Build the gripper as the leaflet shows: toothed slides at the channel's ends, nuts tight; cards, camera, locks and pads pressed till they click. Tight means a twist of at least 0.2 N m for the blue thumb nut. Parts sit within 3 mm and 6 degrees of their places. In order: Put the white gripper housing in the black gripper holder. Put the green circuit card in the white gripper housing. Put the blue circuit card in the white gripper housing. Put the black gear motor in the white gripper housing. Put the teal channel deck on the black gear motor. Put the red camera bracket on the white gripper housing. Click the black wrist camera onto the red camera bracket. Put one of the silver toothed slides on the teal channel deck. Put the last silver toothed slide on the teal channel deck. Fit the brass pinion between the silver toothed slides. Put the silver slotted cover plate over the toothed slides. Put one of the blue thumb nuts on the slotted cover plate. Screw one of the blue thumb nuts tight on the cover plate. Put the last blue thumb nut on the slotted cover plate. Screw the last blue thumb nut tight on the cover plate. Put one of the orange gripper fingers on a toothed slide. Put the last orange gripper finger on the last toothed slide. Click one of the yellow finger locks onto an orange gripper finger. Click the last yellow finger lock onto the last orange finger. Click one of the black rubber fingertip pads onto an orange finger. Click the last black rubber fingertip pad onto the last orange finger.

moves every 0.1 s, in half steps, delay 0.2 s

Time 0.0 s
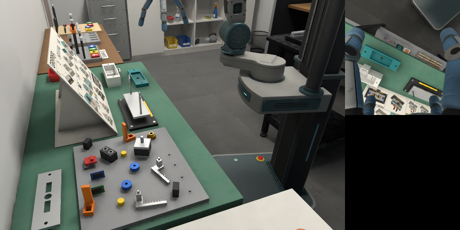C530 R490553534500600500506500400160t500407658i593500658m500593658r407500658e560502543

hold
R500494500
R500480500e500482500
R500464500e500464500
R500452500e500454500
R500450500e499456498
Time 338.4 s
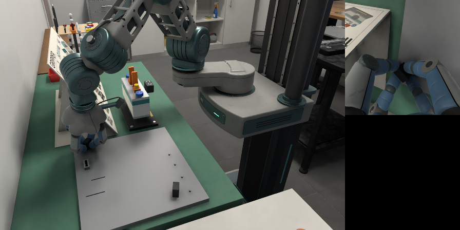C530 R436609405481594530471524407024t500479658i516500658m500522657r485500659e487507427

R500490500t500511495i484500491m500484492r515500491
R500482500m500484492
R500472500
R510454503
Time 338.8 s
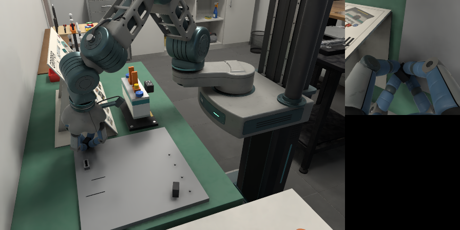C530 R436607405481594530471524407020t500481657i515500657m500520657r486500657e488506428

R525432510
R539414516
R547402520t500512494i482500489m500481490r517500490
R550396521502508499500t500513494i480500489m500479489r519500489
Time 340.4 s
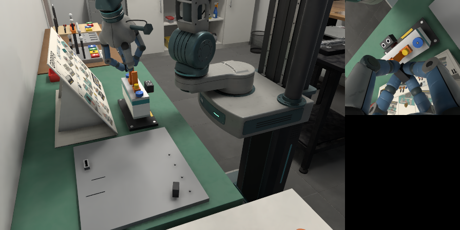C530 R466566450512594533408523468019t500481657i515500657m500520657r486500657e515489455

R505504515t500512494i481499489m501479488r518499489
Rt500509496i485499492m501483491r514499492
Rm501483491
Ri485499492m501483491r514499492
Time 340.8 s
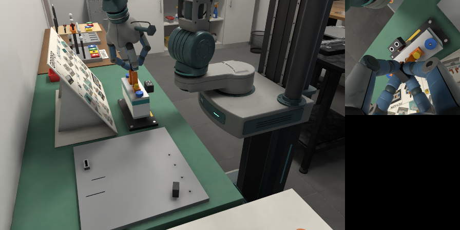C530 R468567454513594532407523470020t500481657i515500657m500520657r486500657e517489458

Ri485499492m501483491r514499492
R500502500494500502500
R501502502489502504500
R500502506483502506500t500510495i484499491m501481490r515499491
R500502506482502504500t500512494i482499489m501479488r517499490
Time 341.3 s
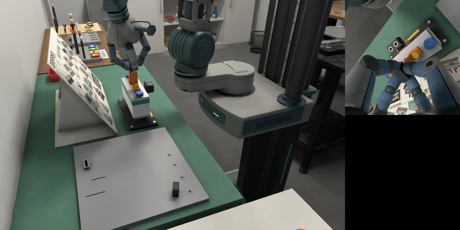C530 R468568453512595530407521470020t500481657i515500657m500520657r486500657e518489459

R501502502489502504500t500513494i480499488m501477487r519499489
Rt500512495i481499489m501478488r518499490
Rt500509496i485499492m501482491r514499493
Ri485499492m501482491r514499493
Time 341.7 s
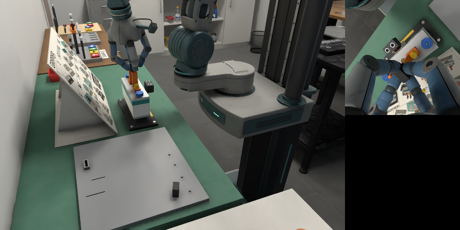C530 R468568454509597521406515470019t500481657i514500657m500520657r486500657e525490463

Ri485499492m501482491r514499493
R501500502497500499500i485499492m501482490r514499492
R501504502
R501506502497502499500
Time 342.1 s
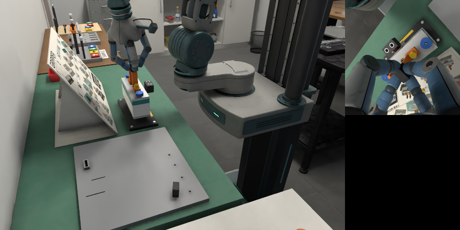C530 R468568454509598520406515469020t500481657i515500657m500520657r485500657e525490463

R500508500
R500510500
R500512500
R500510500i485499492m501482490r514499493
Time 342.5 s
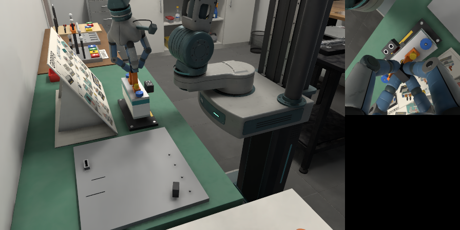C530 R468570454510598519406515470020t500481657i515500657m500520657r486500657e526490463

R500510500
R500510500i485499492m501482490r514499493
R500512500i485499492m501482490r514499492
R500512500i485499492m501482490r514499492
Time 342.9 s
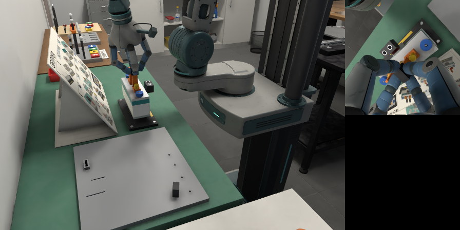C530 R468572454510598519406515470020t500481657i515500657m500520657r485500657e526490463

R500510500i485499492m501482490r514499492
R500510500i485499492m501482490r514499493
R500510500i485499492m501481490r514499493
R500508500i485498492m501481490r514498493
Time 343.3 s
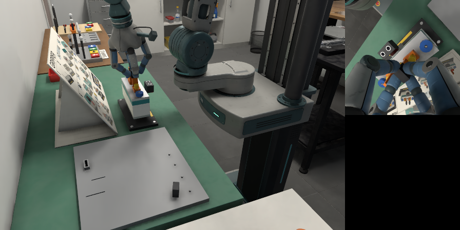C530 R468575454510598519406515470020t500481657i515500657m500520657r486500657e526490462

R500508500t500511495i483498491m501479489r516498491
Rt500512494i481498489m501477487r518498489
Rt500513494i479498488m501475486r520498488
Ri480498488m501475486r520498489
R500500500i480498488m501475486r520498489
Ri480498488m501475486r520498489
Ri480498488m501475486r520498489
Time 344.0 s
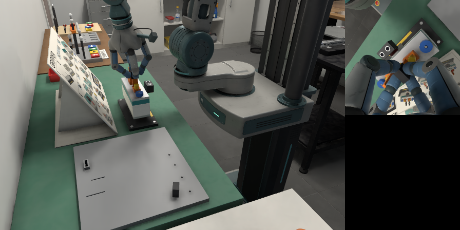C530 R468575454510598519406515470019t500481657i514500657m500519657r486500657e525490462

Ri480498488m501475486r520498489
R500500500i480498488m501475485r520498488
Ri480498488m501475485r520498488
Ri480498488m501475485r520498488
Ri480498488m501475485r520498488
Ri480498488m501475485r520498488
Rt500507497i489499495m500487494r510499495
Rt500501500i499500500m500500501r500500501
Rt500498500i502500500m500502500r498500500
Rt500496499i504500499m500504499r496500499
Rt500494499i509500499m500506499r491500499
Rt500494500i510500500m500506500r491500500
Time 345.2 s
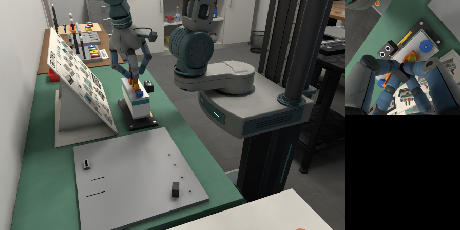C530 R468575454510598519406515470023t500479657i516500657m500522657r483500658e526490462

Rt500498501i507500501m500502501
Ri503500501r498500501
R500498500
R500496500m500499500
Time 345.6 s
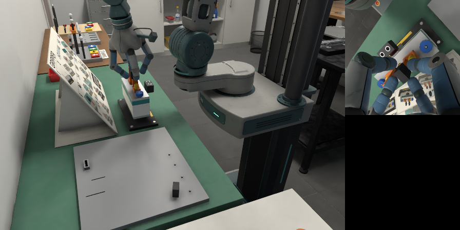C530 R468575454510598519406515470034t500474657i525500657m500527657r475500657e525490462

R500486500
R500474500
R506466481500498500500
R518462449498496501500
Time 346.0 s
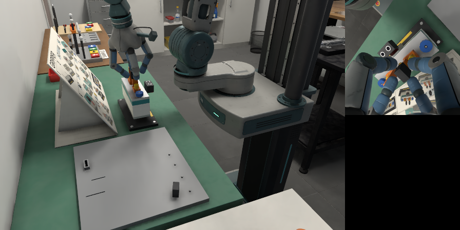C530 R468573454510598519406515470032t500474658i526500658m500526657r475500658e526490463

R530466417498494501500t500498500i502500500m500502500r498500500
R538474396496490501500
R541484386494486502500
R543492386492484503500
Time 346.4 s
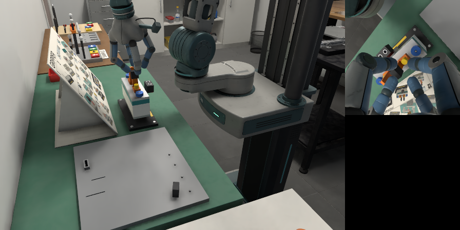C530 R472566442508598518407514467034t500473658i527500658m500526657r474500658e528491460

R545496385491484503500
R543500386488484502500
R543508386488484502500
R541520386488482502500
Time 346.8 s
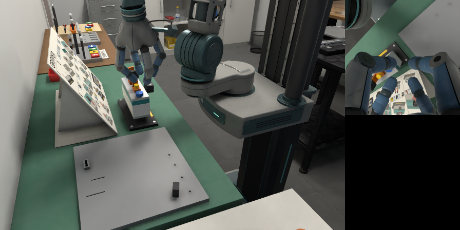C530 R481564417504599514411510456036t500472658i528500658m500528657r473500658e531491453

R540534391488482502500
R538550396488484502500
R534564403487484500500
R532578410489486500500
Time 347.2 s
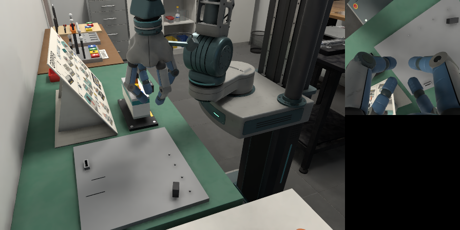C530 R489569394501600508417505445036t500472658i528500658m500528657r473500658e532489443

R530586417489488500500
R529592420492490501500
R526588428
R523578437
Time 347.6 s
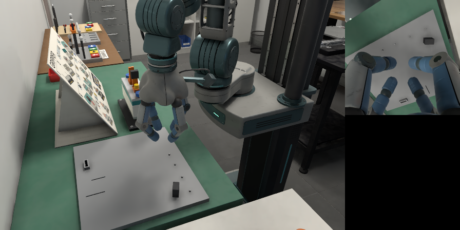C530 R496586375500600502423501437036t500472658i528500658m500528657r473500658e527489428

R517560452
R512542466
R507526478
hold
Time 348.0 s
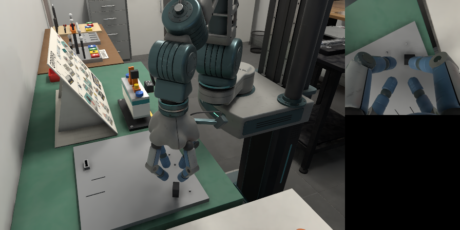C530 R500601363500600502424501436036t500472658i528500658m500528657r473500658e524492413

hold
hold
R498500501
R498502501
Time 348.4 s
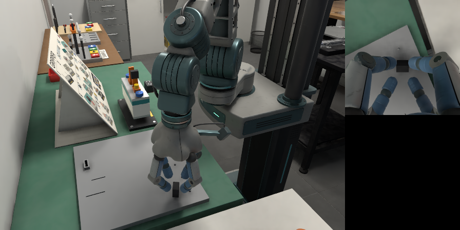C530 R501603361500600501423500436036t500472658i528500658m500528657r473500658e524493412

R498512501
R500522500
R500526500
R500522500t500506500i493500500m500494500r507500500
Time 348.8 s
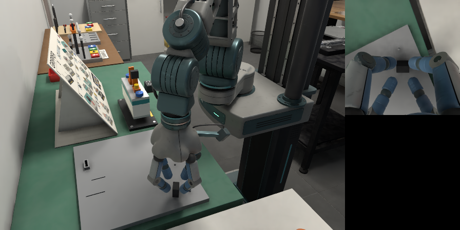C530 R500605361500600500423500436036t500472658i528500658m500528657r473500658e523493411

R500514500t500512500i487500500m500488500r513500500
R500508500t500512500i488500500m500488500
R500504500t500503500i497500500m500498500r501500500
R500506500t500506496i491500495m500492495r510500494
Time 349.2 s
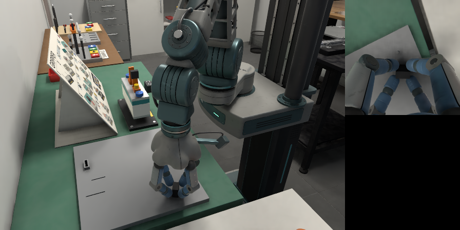C530 R501608361500600500423500436022t500480659i521500659m500521659r480500659e523494409

Rt500511493i482500490m500483490r519500489
Rt500515491i477500486m500477486r525500485
Rm500478488r524500487
Rr523500487
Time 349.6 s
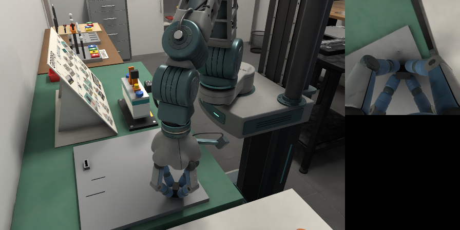C530 R501609361500600500423500436021t500480657i519500658m500521657r481500658e522494409

hold
R500498500
R500492500
R500482500
R500470500
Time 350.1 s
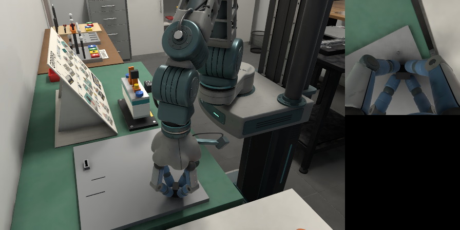C530 R501608361500600501424500436021t500481657i519500657m500520657r481500658e523494409

R494456513
R487438534
R479420556
R475408568
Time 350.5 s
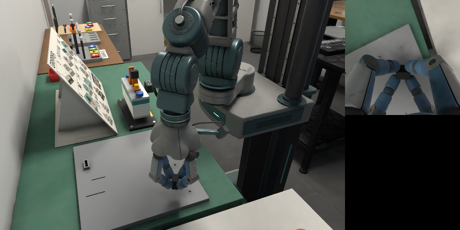C530 R499599364500600500424500435020t500481657i519500657m500520657r481500657e525491417

R474404572500506500500
R473404575500516500500
R471408580502528499500
R467416588504536499500
